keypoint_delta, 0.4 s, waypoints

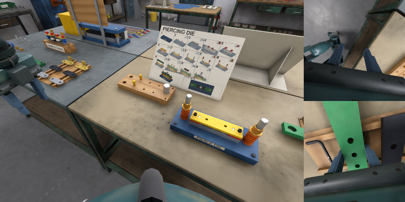R 653 455 260, 0 100 1, -48 0 -88, 50. L -331 266 278, 0 100 -1, 27 1 96, 51. Base. Head 0 43. Camera 479, 0 68 73, 100 0 0

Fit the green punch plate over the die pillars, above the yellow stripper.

R480463504497501490505501508 L500500500 B500500500
